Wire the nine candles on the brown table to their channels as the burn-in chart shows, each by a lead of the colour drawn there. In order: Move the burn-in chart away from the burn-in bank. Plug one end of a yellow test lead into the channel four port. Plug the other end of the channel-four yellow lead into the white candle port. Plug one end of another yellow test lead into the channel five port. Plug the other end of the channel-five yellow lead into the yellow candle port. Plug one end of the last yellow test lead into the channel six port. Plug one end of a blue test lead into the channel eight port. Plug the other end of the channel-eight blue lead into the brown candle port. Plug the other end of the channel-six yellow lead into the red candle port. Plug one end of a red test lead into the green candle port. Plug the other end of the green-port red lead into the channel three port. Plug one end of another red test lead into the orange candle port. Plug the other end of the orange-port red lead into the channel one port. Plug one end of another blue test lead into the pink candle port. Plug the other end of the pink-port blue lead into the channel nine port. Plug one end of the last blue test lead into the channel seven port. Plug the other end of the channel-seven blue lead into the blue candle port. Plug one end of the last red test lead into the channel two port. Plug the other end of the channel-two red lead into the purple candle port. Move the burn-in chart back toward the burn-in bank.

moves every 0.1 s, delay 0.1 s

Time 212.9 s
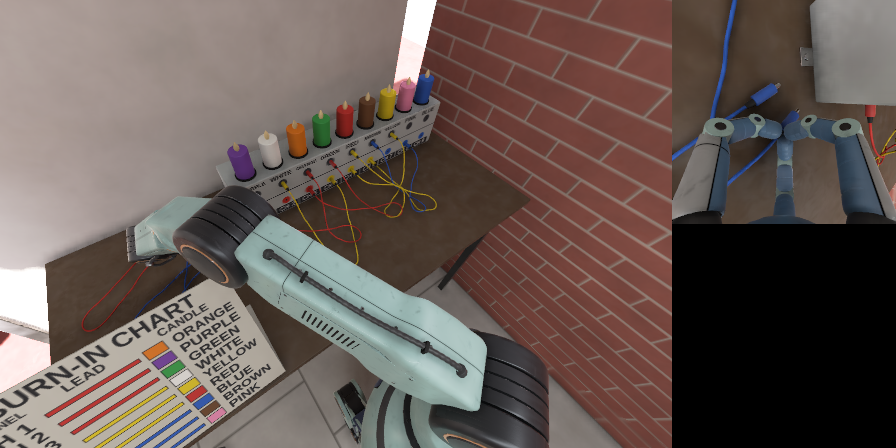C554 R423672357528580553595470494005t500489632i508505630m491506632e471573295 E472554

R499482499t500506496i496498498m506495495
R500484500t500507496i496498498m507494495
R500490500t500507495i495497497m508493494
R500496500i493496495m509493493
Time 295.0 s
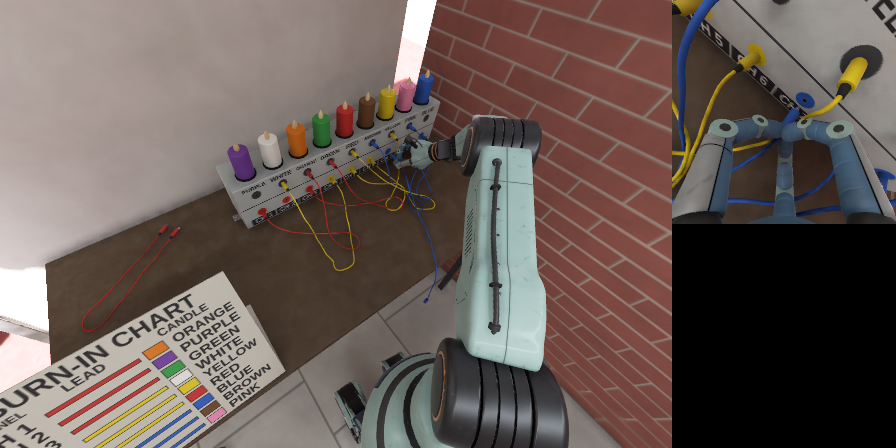C554 R560665439441562551565499576000t500491634i504503631m492506634e573575341 E472554

hold
hold
hold
hold
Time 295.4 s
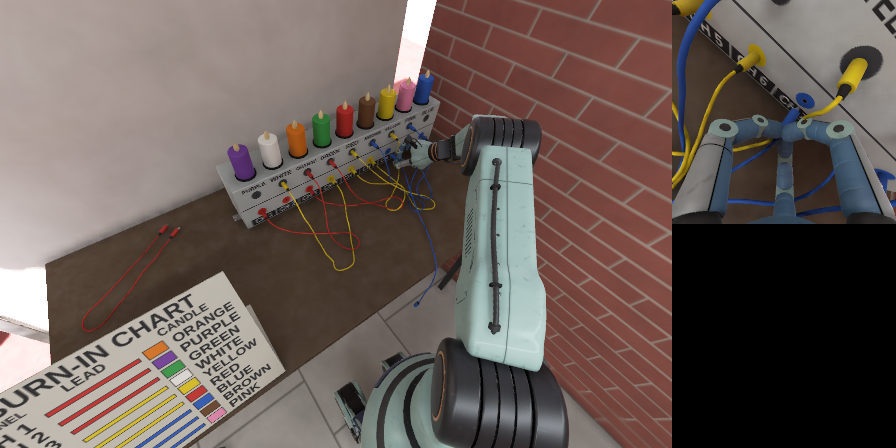C554 R560665439441562551565499576000t500491634i504503631m492506634e573575341 E472554

hold
hold
hold
hold
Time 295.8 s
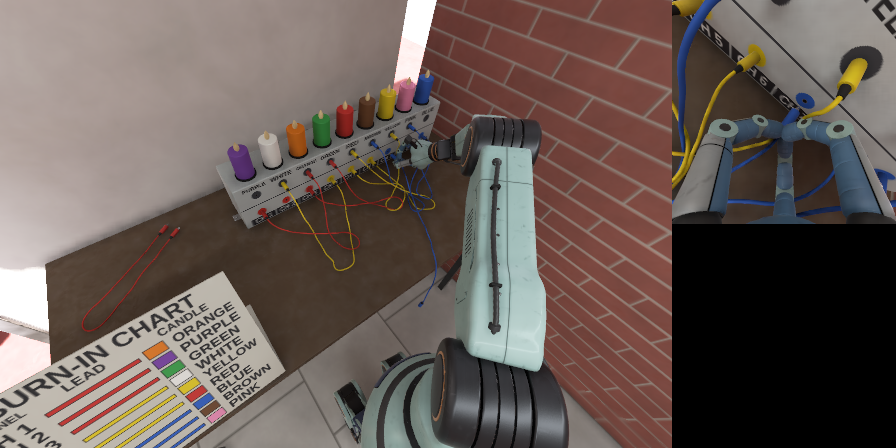C554 R560665439441562551565499576000t500491634i504503631m492506634e573575341 E472554

hold
hold
hold
hold
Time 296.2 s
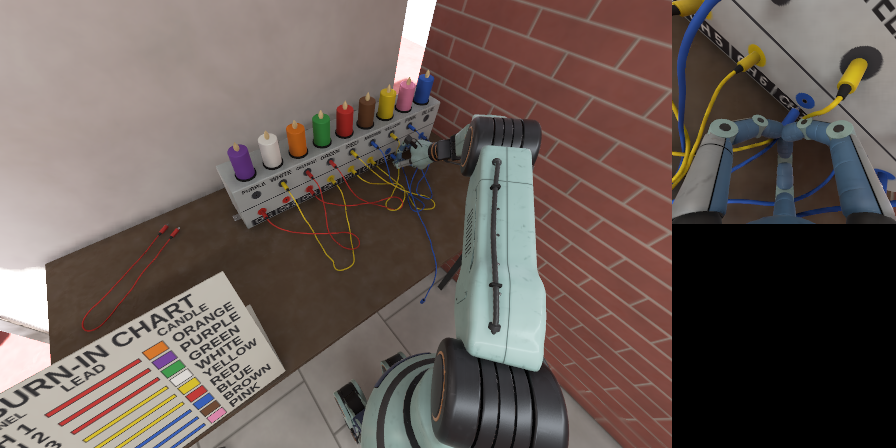C554 R560665439441562551565499576000t500491634i504503631m492506634e573575341 E472554

hold
hold
hold
hold
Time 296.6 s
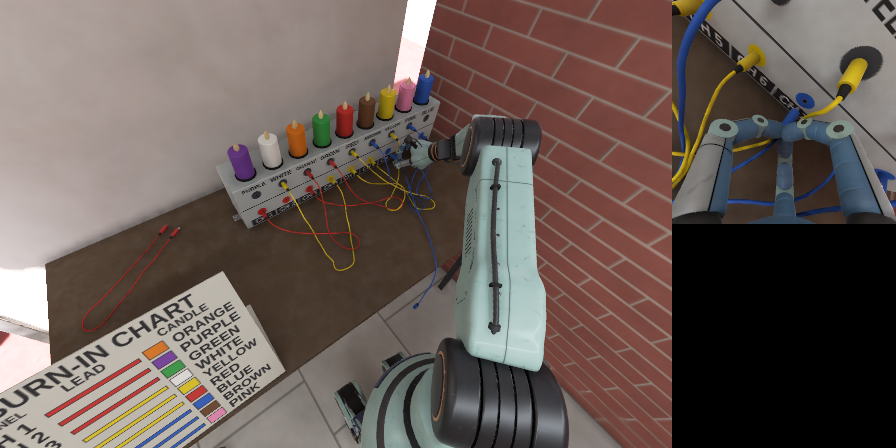C554 R560665439441562551565499576000t500491634i504503631m492506634e573575341 E472554

hold
hold
hold
hold
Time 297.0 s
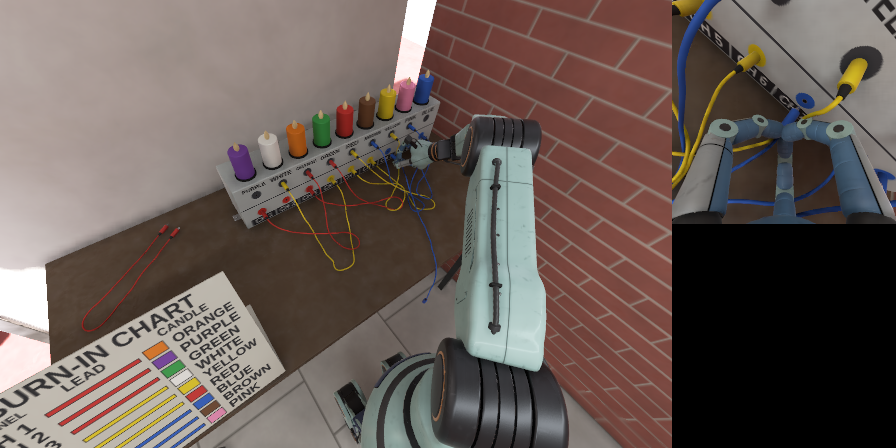C554 R560665439441562551565499576000t500491634i504503631m492506634e573575341 E472554

hold
hold
hold
hold
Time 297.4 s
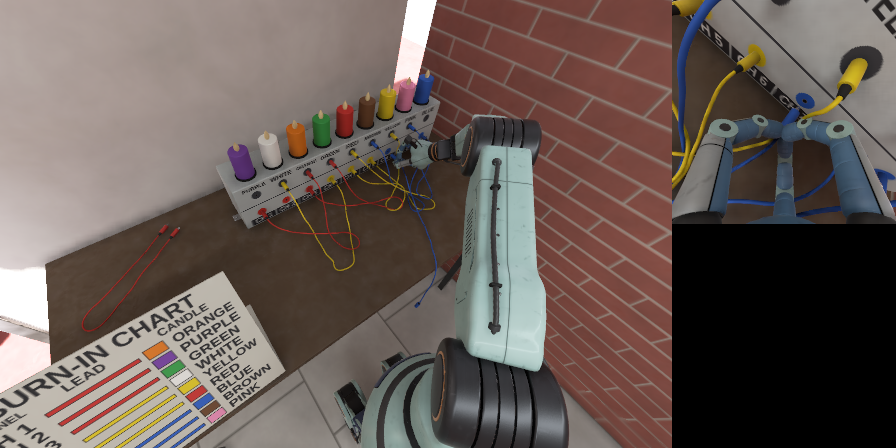C554 R560665439441562551565499576000t500491634i504503631m492506634e573575341 E472554

hold
hold
hold
hold
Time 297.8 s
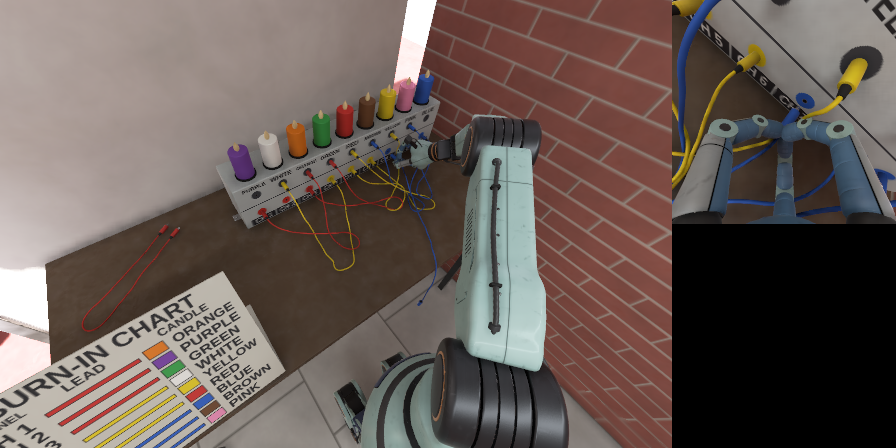C554 R560665439441562551565499576000t500491634i504503631m492506634e573575341 E472554

hold
hold
hold
hold
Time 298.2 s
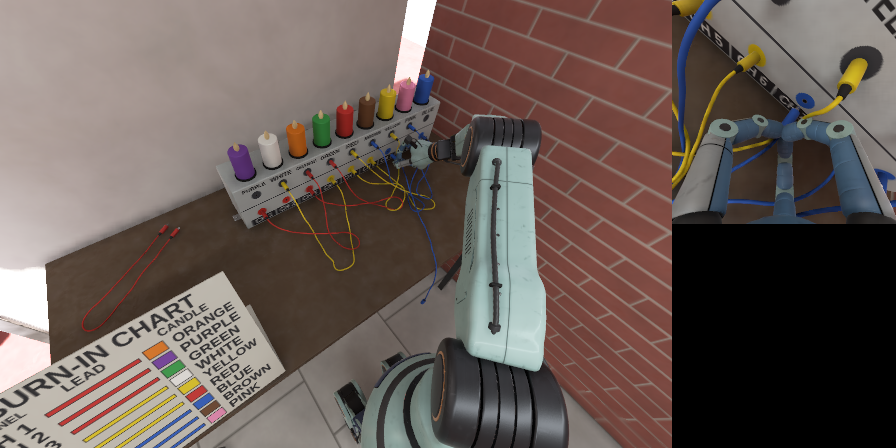C554 R560665439441562551565499576000t500491634i504503631m492506634e573575341 E472554

hold
hold
hold
hold
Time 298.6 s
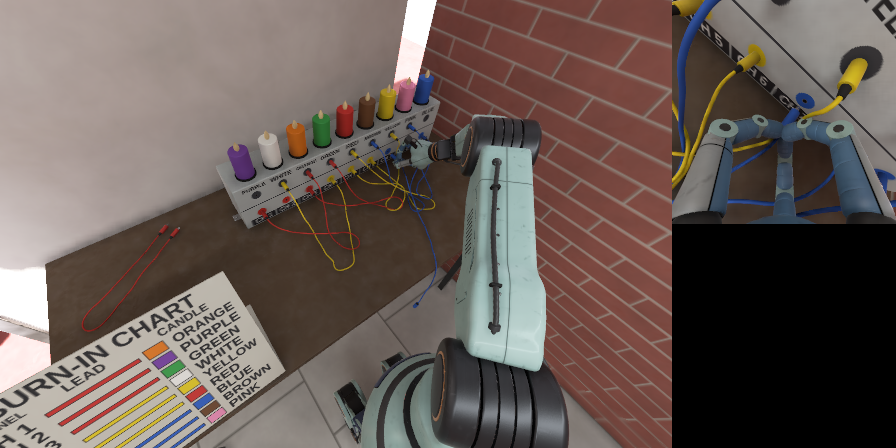C554 R560665439441562551565499576000t500491634i504503631m492506634e573575341 E472554

hold
hold
R498499505498500499500
R497498509497500498500
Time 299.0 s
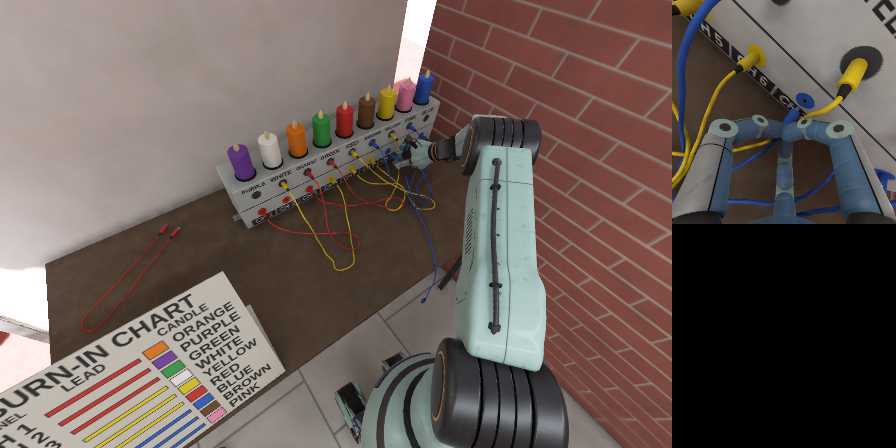C554 R560665439441562551565499576000t500491634i504503631m492506634e573575341 E472554

R497499507
R498500504
R498500503
R498500503
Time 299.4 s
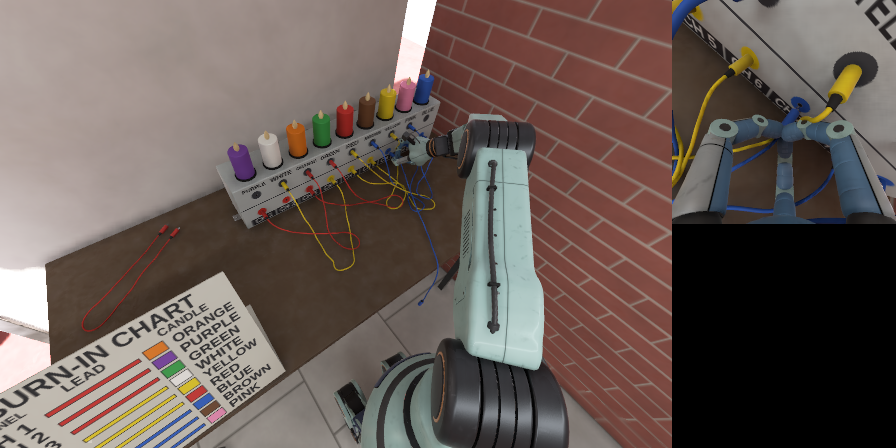C554 R559664442442565549565500576000t500491634i504503631m492506634e572577342 E472554

R497500504
R497501505t500515488i485491486m519488482
R496501506t500517487i483490484m521487480
R494501508t500518485i482489482m522486477
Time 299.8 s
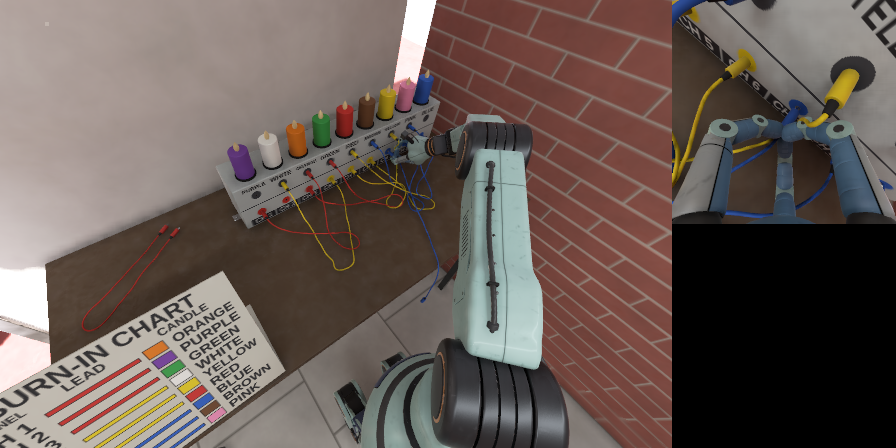C554 R558664443442565549565500576000t500491634i504503631m492506634e572578342 E472554

R493501509t500519484i481488480m523485475
R493500510
R494501508m524485476
R495500506
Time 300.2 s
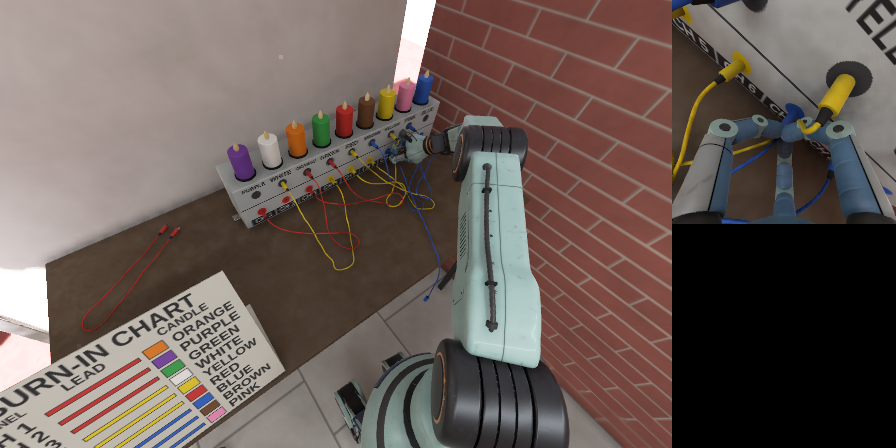C554 R557664445442565549564500576000t500491634i504503631m491506634e571580343 E472554

R497501504
R498501501
R499501500
R500501499
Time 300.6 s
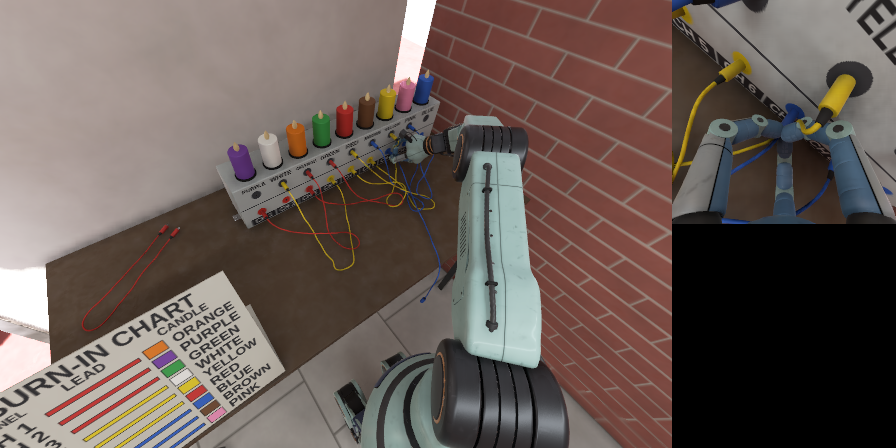C554 R557664445442565549565500576000t500491634i504503631m491506634e571579343 E472554

hold
Rt500518486i483489483m522486478
Rt500515489i486492488m518488483
hold
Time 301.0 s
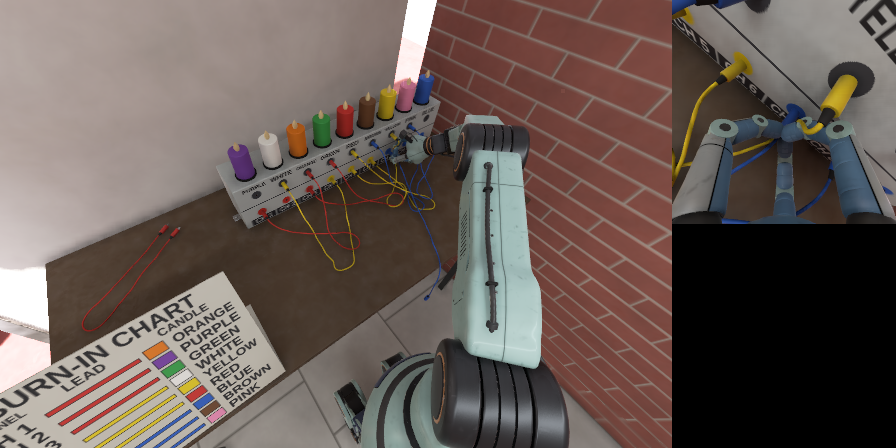C554 R557664444442565550565500576000t500491634i504503631m492506635e571579342 E472554

Ri486491487
hold
Rt500516487i484490485m520487480
Rt500518485i482489482m522486477
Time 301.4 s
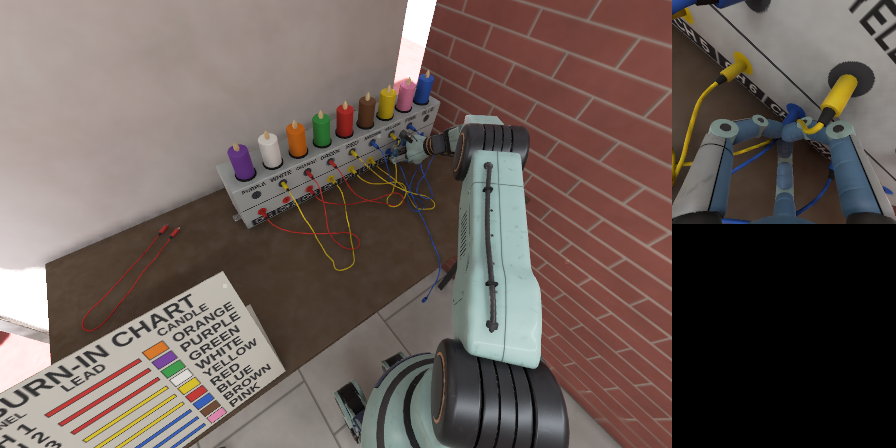C554 R557664444442565550565500576000t500491634i504503631m492506635e571579342 E472554

Rt500519484i481488480m524485475
hold
hold
Rt500517485i482489482m522486477
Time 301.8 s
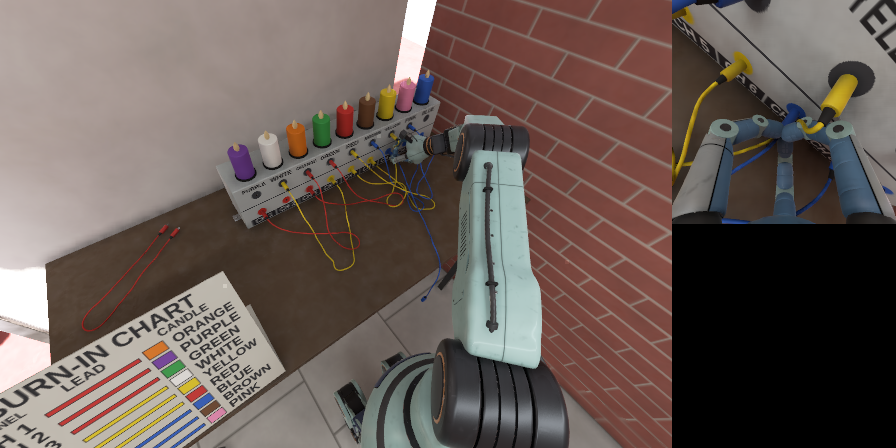C554 R557664444442565550565500576000t500491634i504503631m492506635e571579342 E472554

R500500501t500508492i493495491m512492487
R502499498t500495497i507503499m497500495
R505498494t500489499i513507501m491504498
R511492489t500488501i514508503m489504500
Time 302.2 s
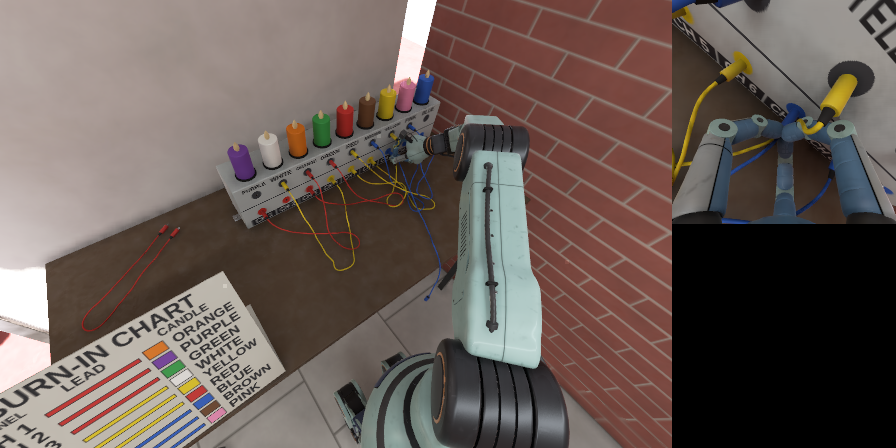C554 R557664444442565549565500576001t500490632i505503630m492506632e571578342 E472554

R516486484t500493501i509505503m493504502
R518483482t500499500i503502501m497501501
R518483482
R518483483
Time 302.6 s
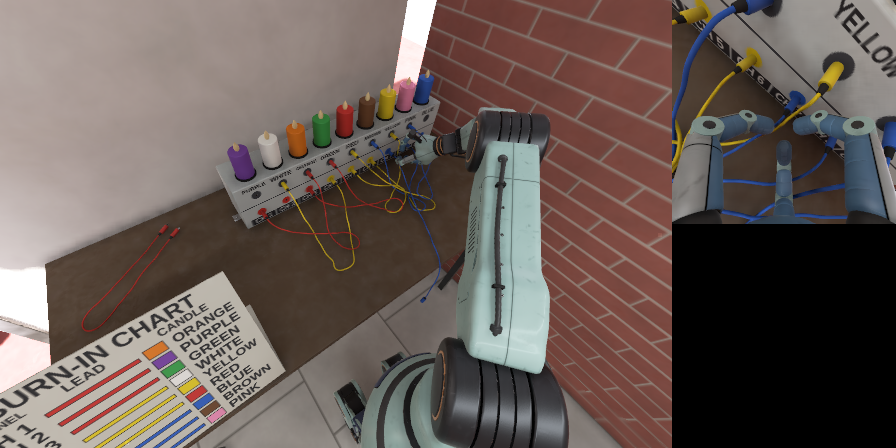C554 R563659438442564550565499576024t500480633i517510633m483510633e574570339 E472554

R517485484
R511490489
hold
hold
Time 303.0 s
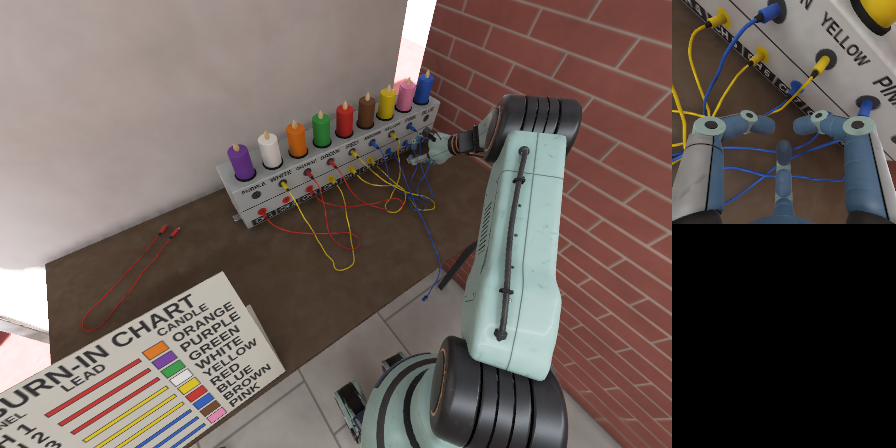C554 R570653431442564550565499576024t500480633i517510633m482510633e577562336 E472554

hold
hold
hold
R501493492498502499500
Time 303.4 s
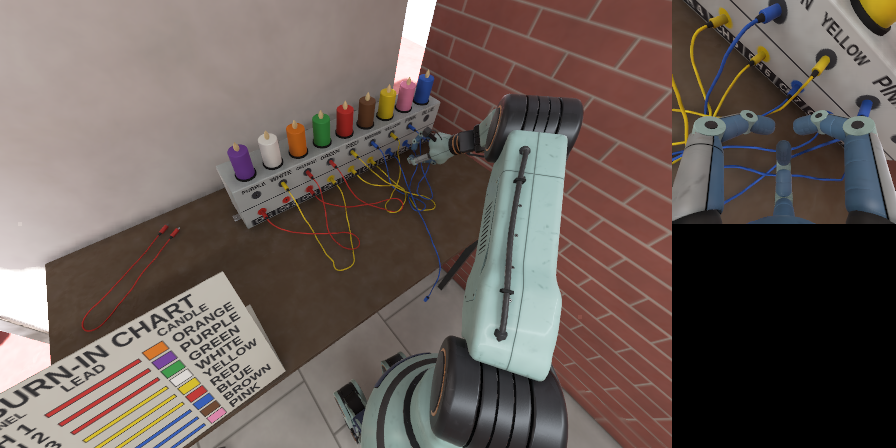C554 R570653431442565549565500576024t500480633i517510633m482510633e577562336 E472554

R502486482495504497500
R503483467491508495500
R504487455487511493500
R505490446484513491500
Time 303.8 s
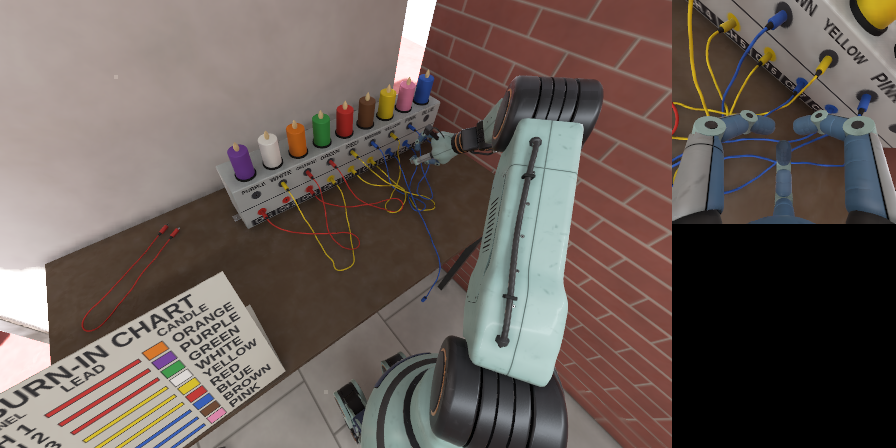C554 R571649426446569549568501573024t500480633i517510633m482510633e574552331 E472554

R506494441482514490500
R506498439482514490500
R506501438481515490500
R506504438481515490500
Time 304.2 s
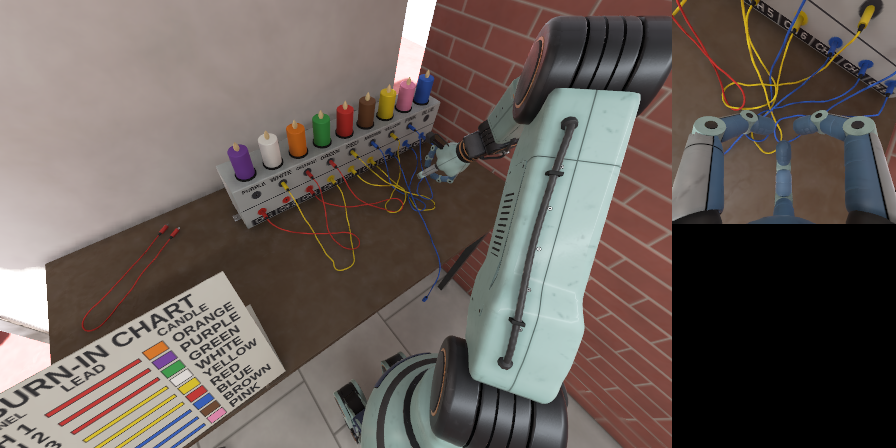C554 R574646399467586539583507555024t500480633i517510633m482510633e567532318 E472554

R506507440482515490500
R506511440481515490500
R506515442482514491500
R506517448484512491500
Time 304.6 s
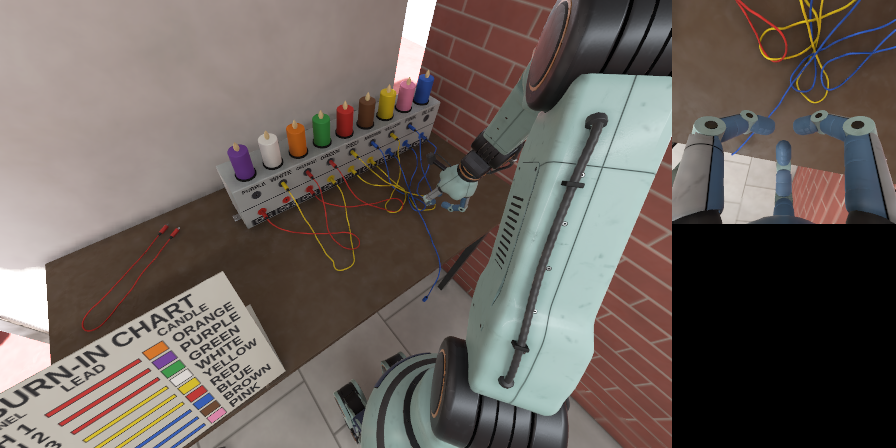C554 R577649372487597520594506533024t500480633i517510633m482510633e561523308 E472554

R505519457486510492500
R504519470490507495500
R502517482495504497500
R501510491
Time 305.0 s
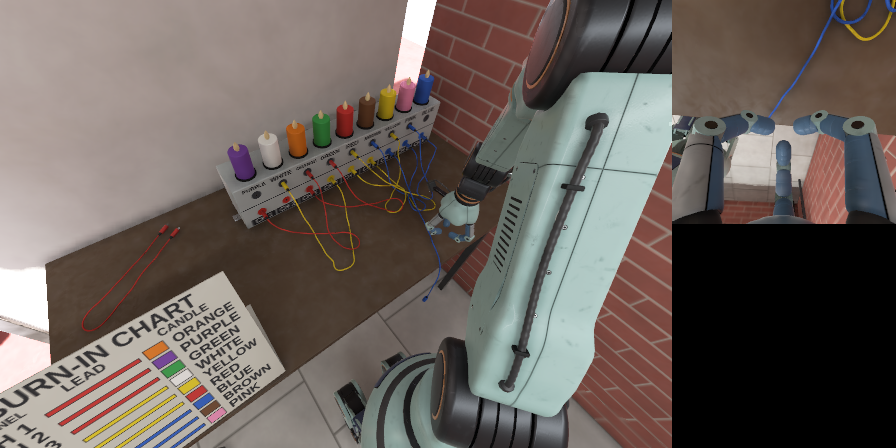C554 R580656353498600503598501519024t500480633i517510633m482510633e560522307 E472554

hold
R500500500499500500500
hold
hold
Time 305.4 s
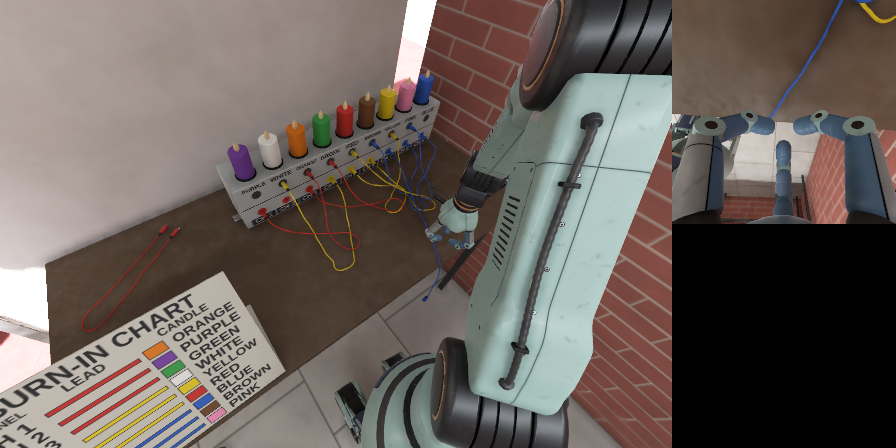C554 R580659350500600500599500516024t500480633i517510633m482510633e560523309 E472554

R499509500
R498520500
R498527500
R498529500
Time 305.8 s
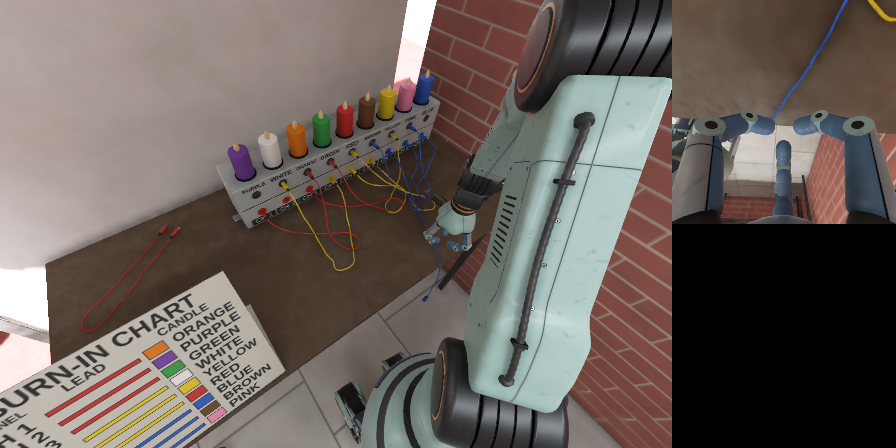C554 R580662350500600500599500516024t500480633i517510633m482510633e560525312 E472554

R499526499
R499522499
R499516500
R500511500
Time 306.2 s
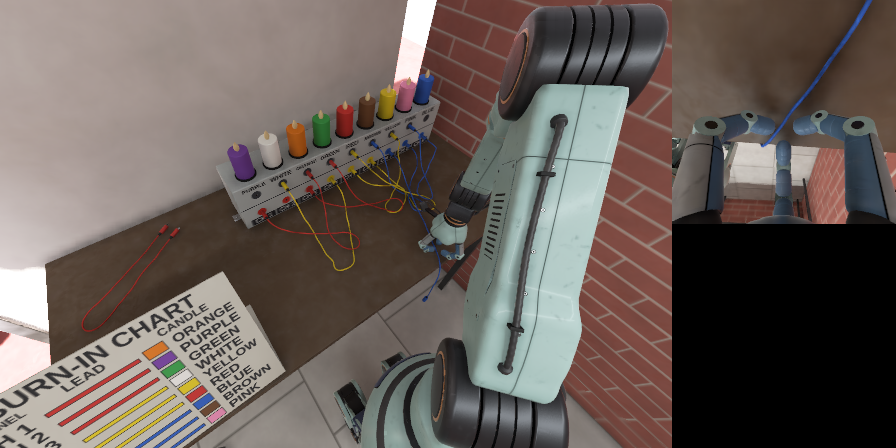C554 R579674350500600500599500516024t500480633i517510633m482510633e562533319 E472554

R500505500
hold
hold
Rt500505500i496498500m504498500
hold
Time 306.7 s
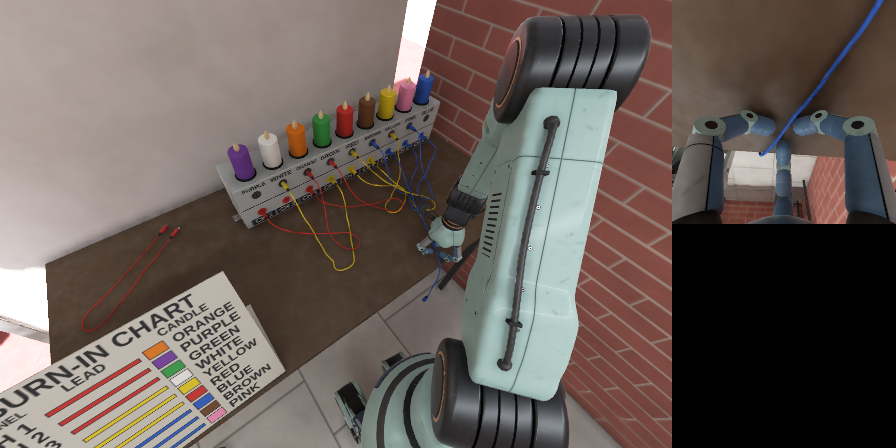C554 R579677350500600500599500516023t500481632i517510632m483510632e563534321 E472554

Rt500505500i496498500m504498500
Rt500503500i496498500m504498500
Rt500503501i496498501m504498501
Rt500503501i496498501m504498501
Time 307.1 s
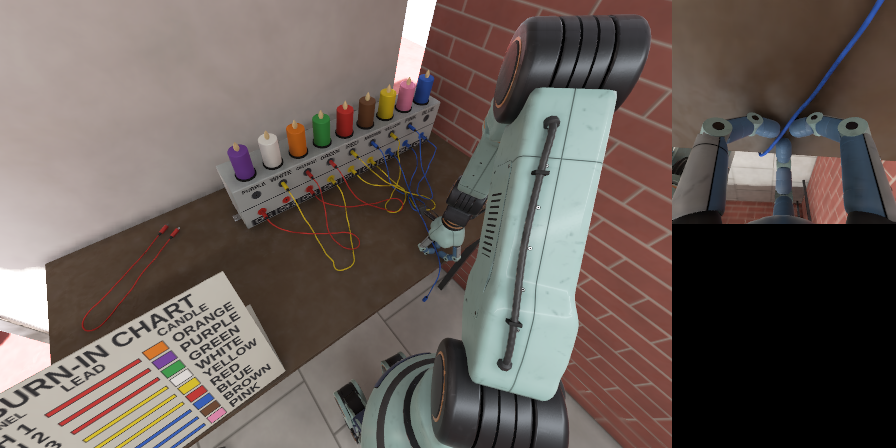C554 R579677350500600500599500516012t500487632i513508632m487507632e563534321 E472554

Rt500504501i496497501m504498501
Rt500504500i496497500m504498500
Rt500505500i495497500m505497500
Rt500505499i495497499
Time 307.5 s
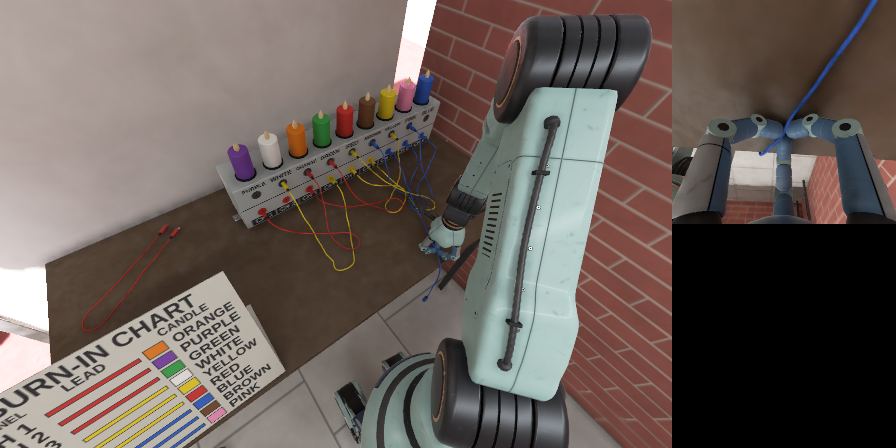C554 R579677350500600500599500516005t500490633i509505633m490505633e563534321 E472554

Rt500501499i498499499m502499499
Rt500508494i489493491m511494491
Rt500515489i481489483m519489483
Rt500519485i476486476m523487477
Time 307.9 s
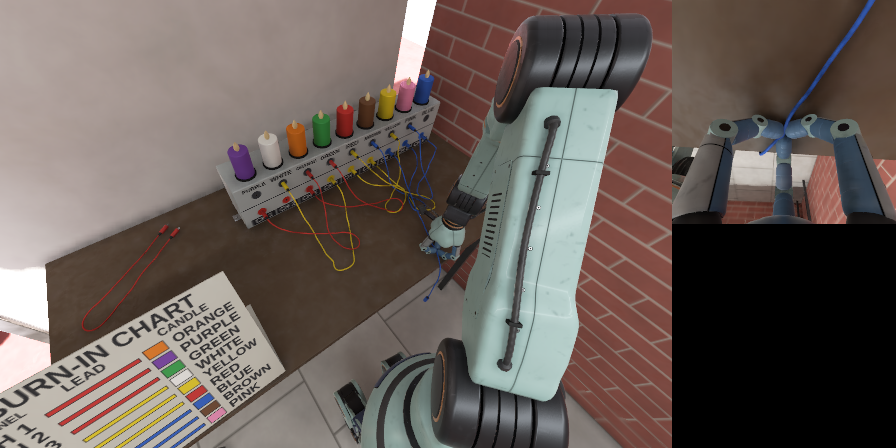C554 R579677350500600500599500516003t500491633i509505634m491505633e563534321 E472554

Ri478487478m520487479
Rt500515488i481488480m519487481
R500499500t500515488
R500496500
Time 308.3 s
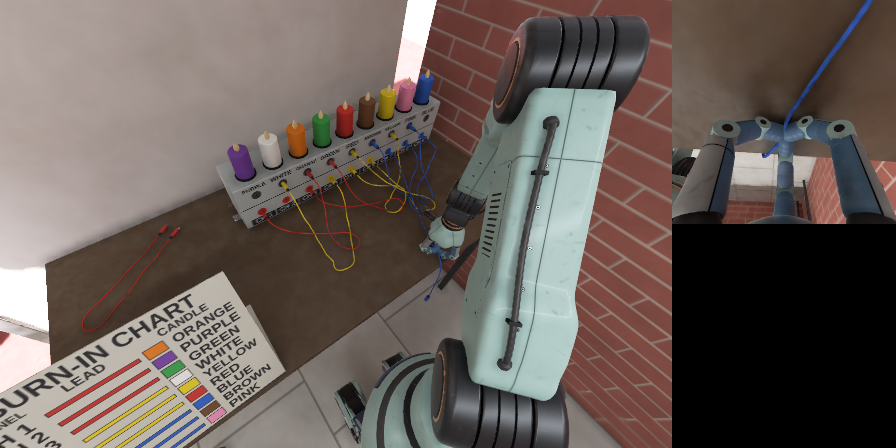C554 R579678350500600500599500516000t500495631i505503631m496504630e563535321 E472554

R500493500
R500491499
R500488500
R500484500
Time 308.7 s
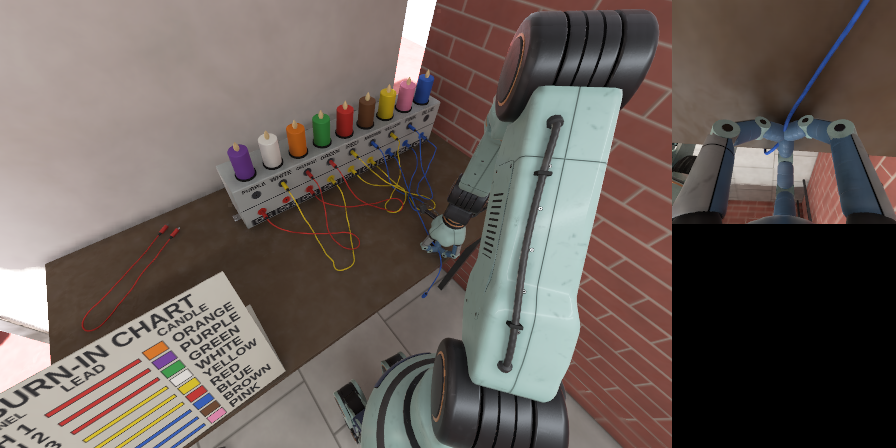C554 R579676350500600500599500516000t500494631i506503631m496505631e562533319 E472554

R500487500
Ri479489480
R500499500
hold
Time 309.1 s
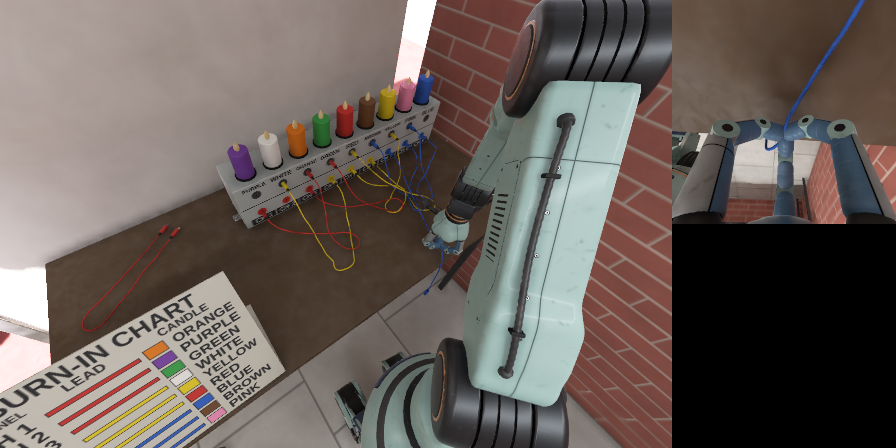C554 R579670350500600500599500516000t500494631i506503631m496505631e561529316 E472554

hold
hold
hold
hold
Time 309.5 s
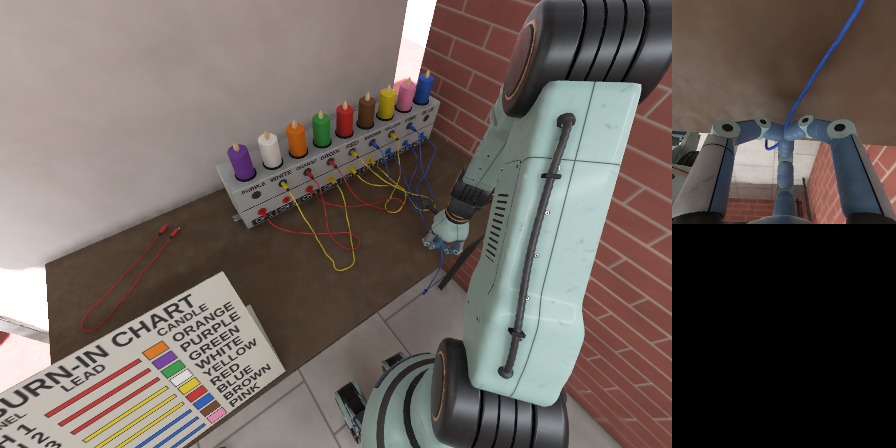C554 R579670350500600500599500516000t500494631i506503631m496505631e561529316 E472554

R499490503500501500500
R498479507
R495470514500503500500
R491466521500505500500
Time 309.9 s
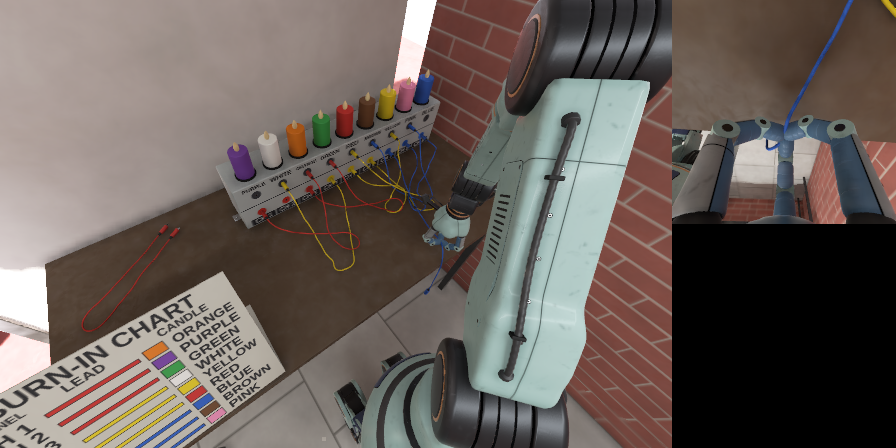C554 R579666351500600500599500515000t500494631i506503631m496505631e560527313 E472554

R489463529500506500500
R488463534500507500500
R486463537500508501500
R485465538500508501500
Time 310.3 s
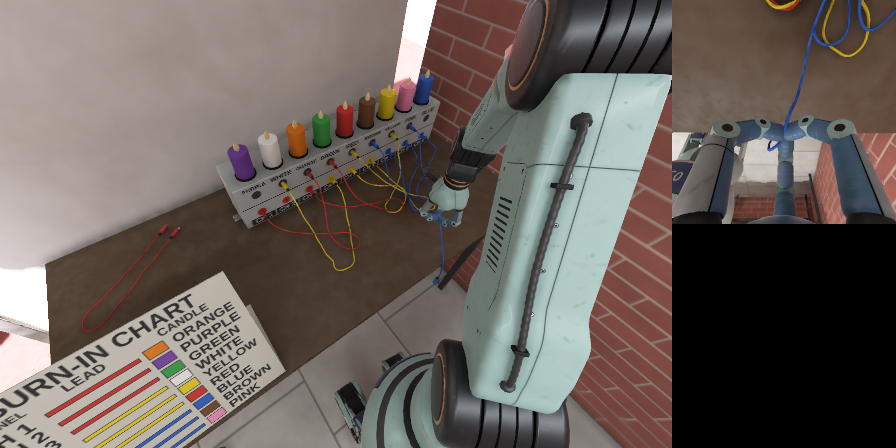C554 R574650363500600500600500507000t500494631i506503631m496505631e556522308 E472554

R485468540500508500500
R485470540500508500500
R486475536500507500500
R491481532500506500500
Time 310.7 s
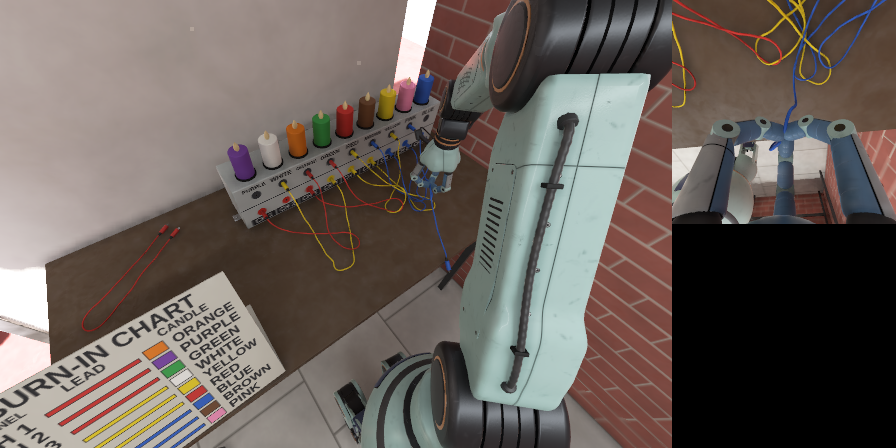C554 R568636380500600500600500494000t500494631i506503631m496505631e553524310 E472554

R508491527502506500500
R528499523503507500500
R544504522503508499500
R552508522503510499500
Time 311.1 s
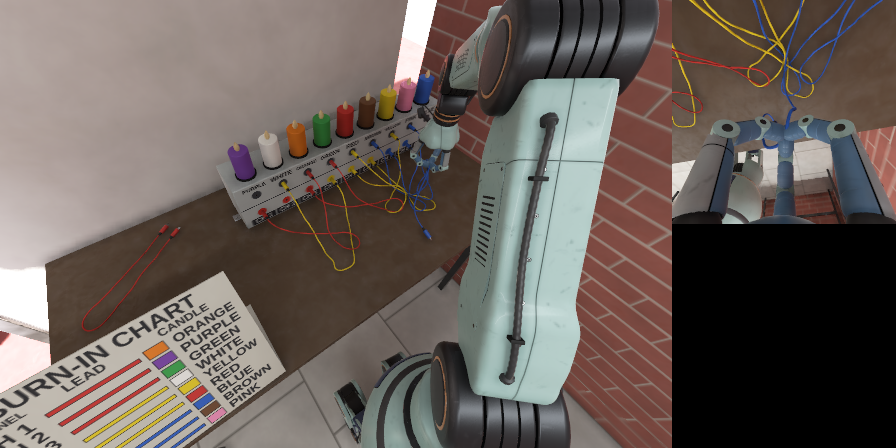C554 R571631392501600501599500484000t500494631i506503631m496505631e555528316 E472554

R555516520500512500500
R555522516497514501500
R552528513496515501500
R549533511496515501500
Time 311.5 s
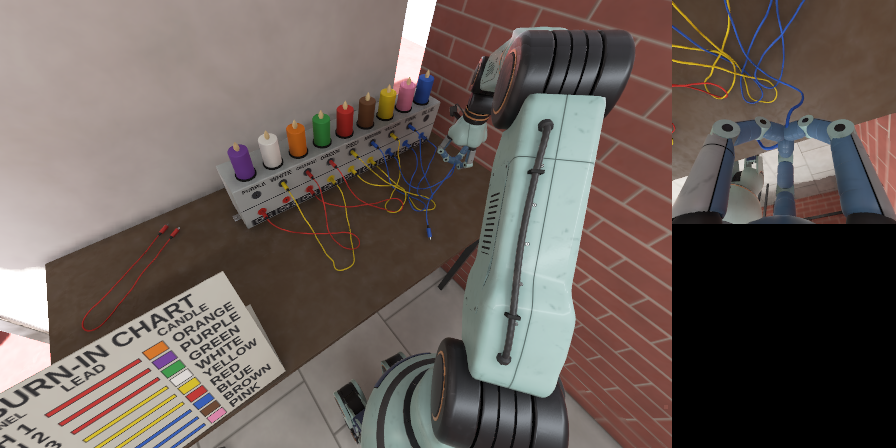C554 R594637401500600500594500467000t500494631i506503631m496505631e567541325 E472554

R547538510496513501500
R545542510497512501500
R541545511499510501500
R537545512501507500500
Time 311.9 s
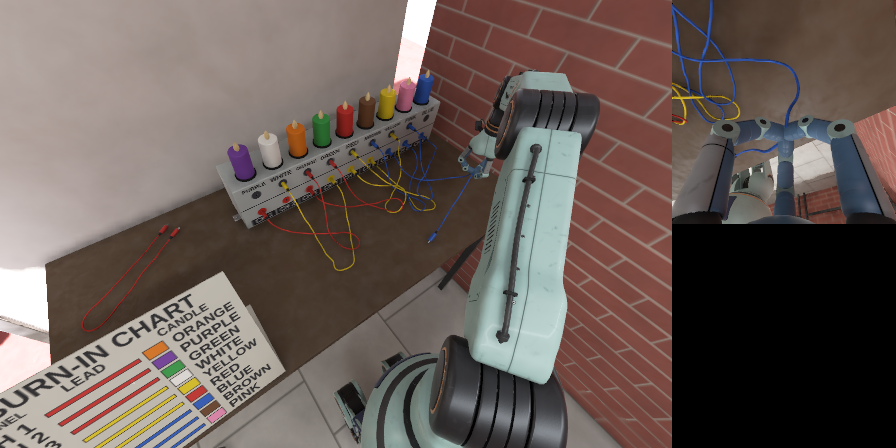C554 R614653405498600494586499449000t500494631i506503631m496505631e581563334 E472554

R531542512503504498500
R525537511505503497500
R518528510505501498500
R512518508504500498500
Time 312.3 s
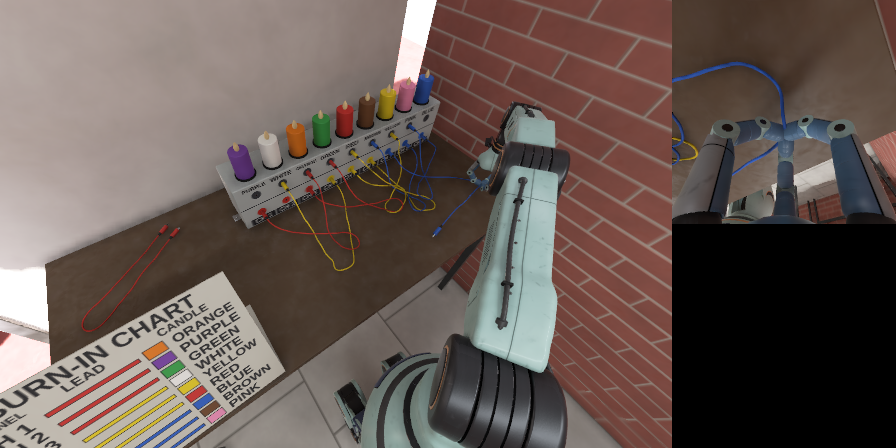C554 R628671410498600497581499442000t500494631i506503631m496505631e590587337 E472554

R506510505
hold
hold
hold
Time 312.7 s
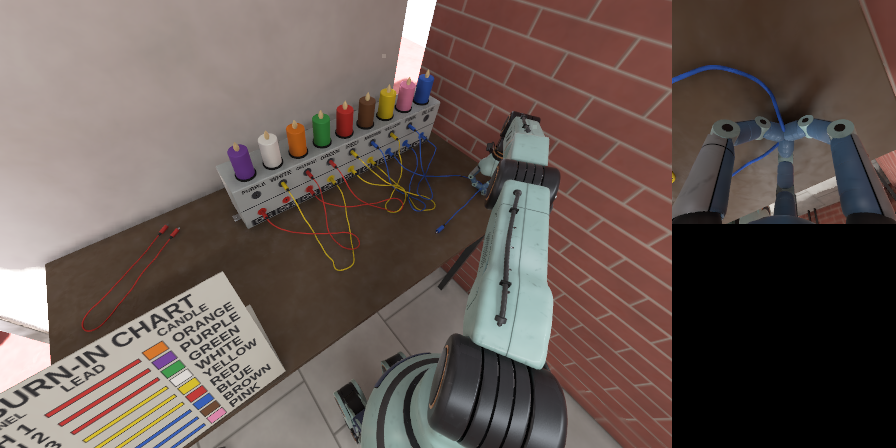C554 R632676412500600500581500442000t500494631i506503631m496505631e592595337 E472554

Ri480489480m518487481
Rt500506493i488494488m509492489
Rt500487502i507505500m491503500
Rt500475504i521513503m478511503
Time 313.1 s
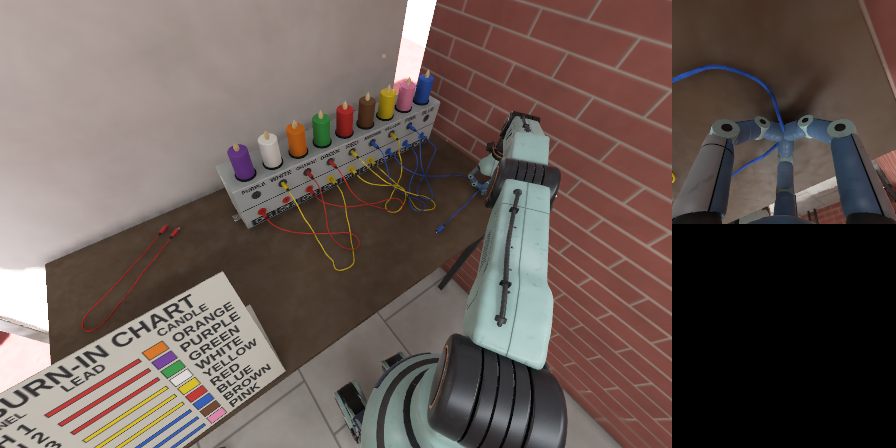C554 R632676412500600500581500442000t500493631i506502630m496504630e592595337 E472554

Ri523515504m475513504
Rt500484501m482510503
Ri507504501m492504501
Rt500498499
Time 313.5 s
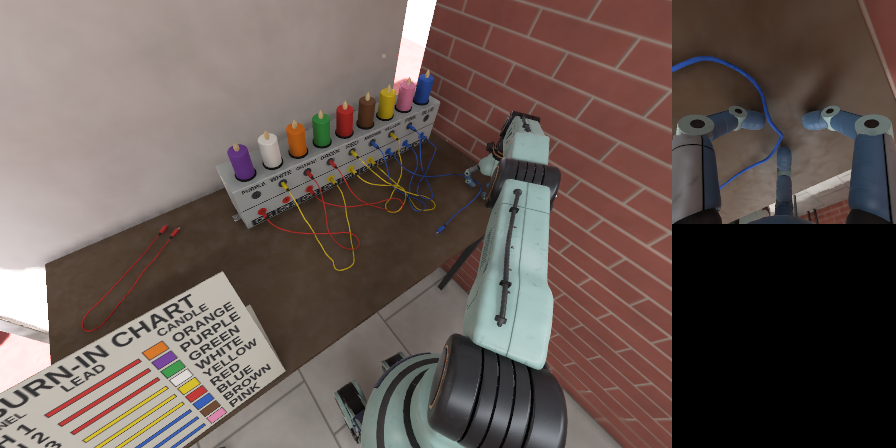C554 R632676412500600500581500442048t500468634i528516634m472516634e592595337 E472554

hold
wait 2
R500499500
R500498500
R500497500
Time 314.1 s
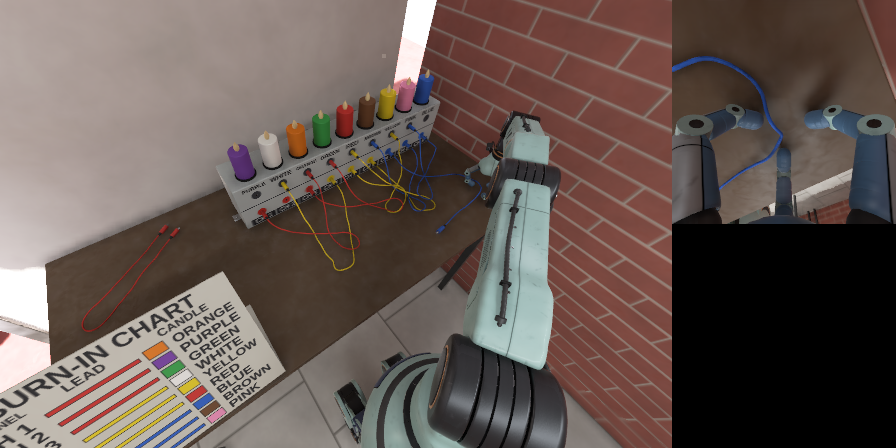C554 R632676412500600500581500442050t500467634i529516634m471517634e592595337 E472554

R500497500
R500495500
R500493500
R500490500
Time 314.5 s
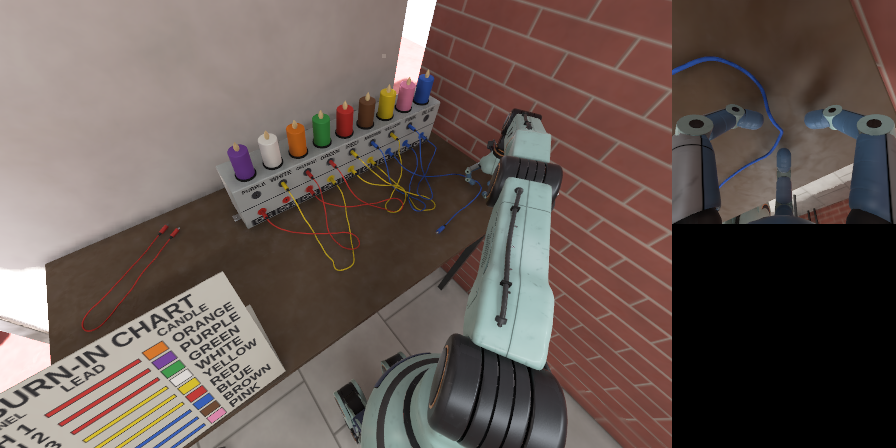C554 R632674412500600500581500442050t500467634i529516634m471517634e592593337 E472554

R500486500
R500479500
R500473500
R500468500
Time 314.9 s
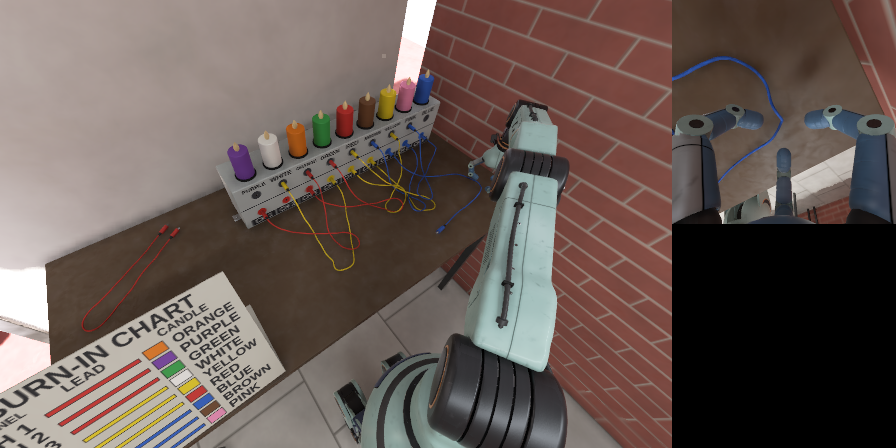C554 R632666412500600500581500442050t500467634i529516634m471517634e592589337 E472554

R500469499
R500480499
hold
R500500500
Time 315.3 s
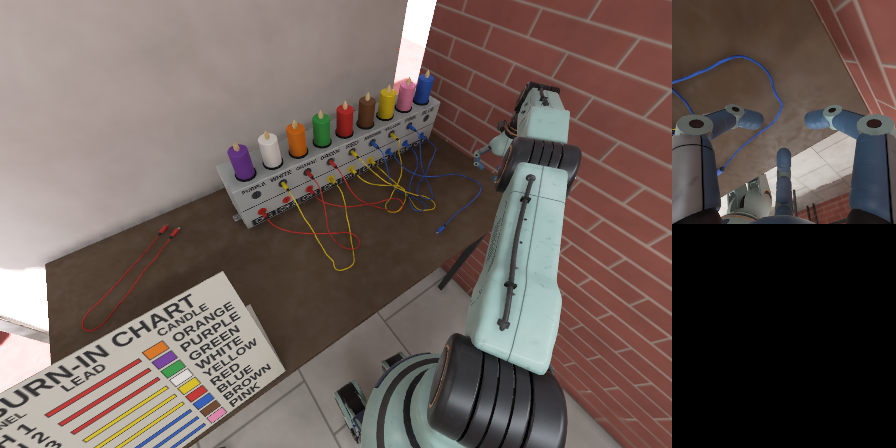C554 R632656412500600500581500442050t500467634i529516634m471517634e591582336 E472554

hold
R500499499t500506499i495497499m505497499
R500495496499496501500t500512499i490494499m511494499
R500491492498490502500
